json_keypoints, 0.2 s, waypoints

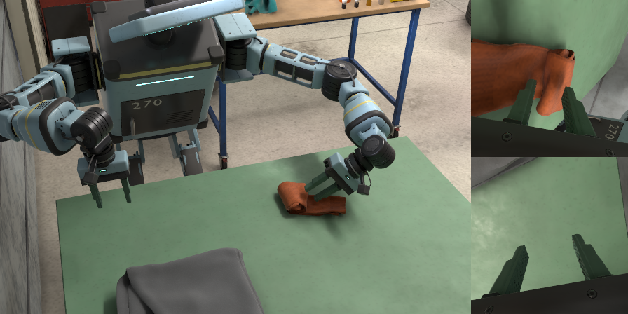R 574 -216 174, 2 11 -99, -15 -98 -11, 58. L 553 321 47, -21 -74 -64, -19 -61 77, 35. Base. Camera 1702 -267 1091, -77 24 -59, 30 95 0
{"right": {"points": [571.2, -228.8, 293.3, 579.5, -177.6, 178.2, 567.8, -254.6, 169.8]}, "left": {"points": [578.3, 410.1, 123.4, 548.1, 304.2, 68.3, 558.4, 337.5, 26.0]}, "base": [0.0, 0.0, 0.000]}

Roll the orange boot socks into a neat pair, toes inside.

{"right": {"points": [571.1, -229.3, 293.3, 579.2, -177.5, 178.5, 567.5, -254.5, 169.7]}, "left": {"points": [578.8, 410.2, 141.6, 549.4, 307.6, 78.9, 561.8, 348.5, 35.7]}, "base": [0.3, 0.1, 0.000]}
